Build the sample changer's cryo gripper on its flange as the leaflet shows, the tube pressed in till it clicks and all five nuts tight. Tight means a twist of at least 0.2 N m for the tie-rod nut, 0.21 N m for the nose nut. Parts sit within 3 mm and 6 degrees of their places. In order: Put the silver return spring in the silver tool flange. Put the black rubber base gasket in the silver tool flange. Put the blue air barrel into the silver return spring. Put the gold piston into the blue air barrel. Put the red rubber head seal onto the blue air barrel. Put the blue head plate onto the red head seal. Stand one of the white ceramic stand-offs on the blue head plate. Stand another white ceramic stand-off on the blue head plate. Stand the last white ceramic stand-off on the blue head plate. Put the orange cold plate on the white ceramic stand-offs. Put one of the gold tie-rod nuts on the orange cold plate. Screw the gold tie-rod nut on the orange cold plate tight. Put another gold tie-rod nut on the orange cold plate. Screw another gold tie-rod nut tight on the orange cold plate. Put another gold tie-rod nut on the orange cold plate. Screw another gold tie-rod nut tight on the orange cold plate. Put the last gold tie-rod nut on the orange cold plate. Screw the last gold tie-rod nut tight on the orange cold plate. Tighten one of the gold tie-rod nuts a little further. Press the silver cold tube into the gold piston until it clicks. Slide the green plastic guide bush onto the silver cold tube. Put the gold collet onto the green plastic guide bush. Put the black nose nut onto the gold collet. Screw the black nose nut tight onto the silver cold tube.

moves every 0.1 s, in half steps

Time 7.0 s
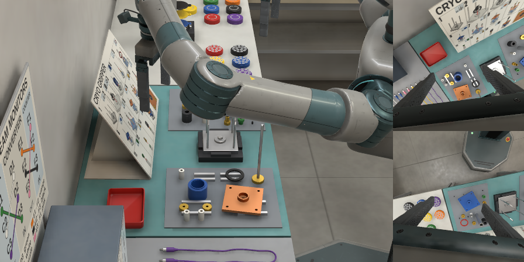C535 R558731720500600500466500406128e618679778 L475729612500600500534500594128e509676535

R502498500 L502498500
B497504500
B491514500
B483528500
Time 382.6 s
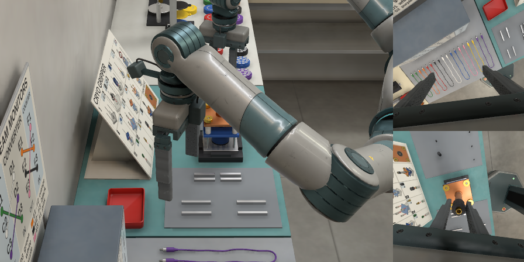C535 R519742652500600500594500465039e583655705 L493696491500600500534500594128e558668453

R502498500500500500500
R506486499500492500500
R506476499500476500500
R502472502500456500500
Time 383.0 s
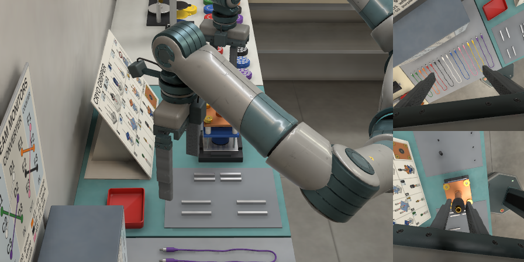C535 R520740651500600500596500471039e583655705 L493696491500600500534500594128e559668453

R502480502500434500500
R502490502500410500500
R502496502500388500500
R502498502500372500500
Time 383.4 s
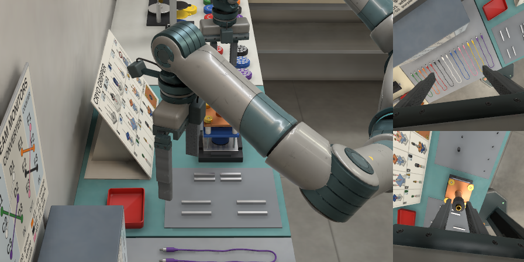C535 R520738651500600501597500523039e582659708 L493696491500600500534500594128e558667453

R502500502500364500500
R502500502500360500500e483542518
R504500501500360500500
R502498502500360500500
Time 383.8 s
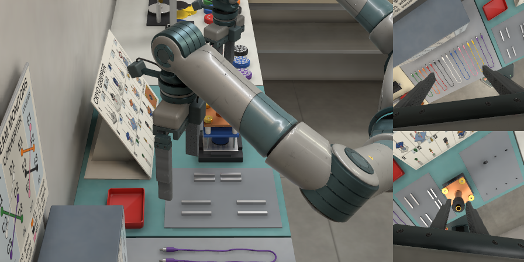C535 R520738651500600501553500585039e580666711 L493696491500600500534500594128e558667453

R504500501500358500500
R502500502498358500500
R502500502500358498500e486538509
R502500502500360498500
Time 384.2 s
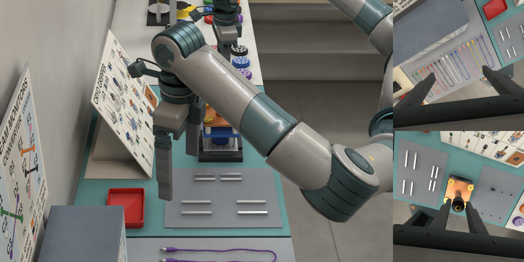C535 R520739652500600500475500597039e578673714 L493696491500600500534500594128e558667453

R502498500500360500500
R504500499500360500500
R504498501500358500500e487534505
R502498502500358500500
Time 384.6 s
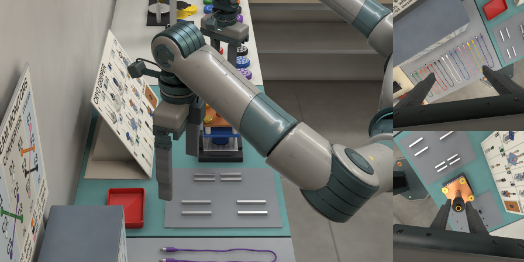C535 R520738651500600500413500550039e576678715 L493696491500600500534500594128e558667453

R502498502500360498500
R502500502500360498500
R502500502500360498500e488530501
R502500502500358500500
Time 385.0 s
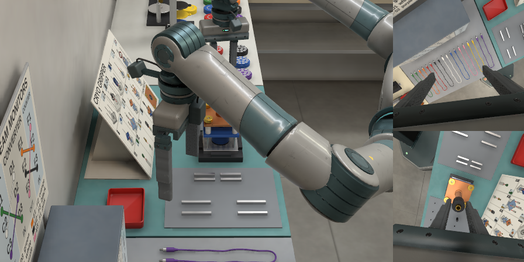C535 R519739652501600500404501473039e574683715 L493696491500600500534500594128e558667453

R504498501500358500500
R504498501500358500500
R502498502500360500500
R502500500500360498500e489524496
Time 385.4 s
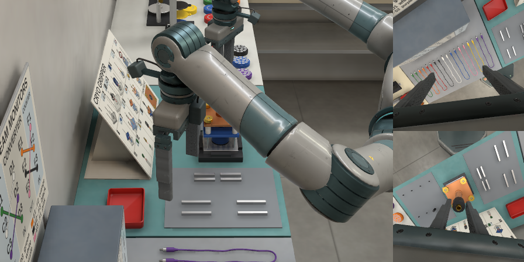C535 R520738652500600500453500412039e573688716 L493696491500600500534500594128e558667453

R502500502500360500500
R502498502500358500500
R504498501500358500500
R504498501500382500500
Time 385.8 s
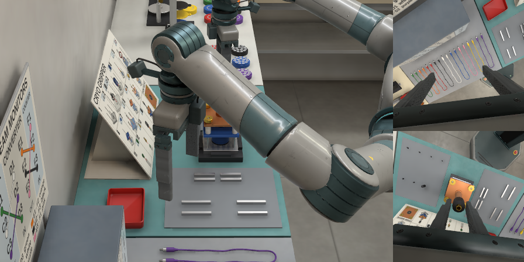C535 R520738651500600500530500405039e571692716 L493696491500600500534500594128e558667453

R502500502500426500500
hold
hold
hold
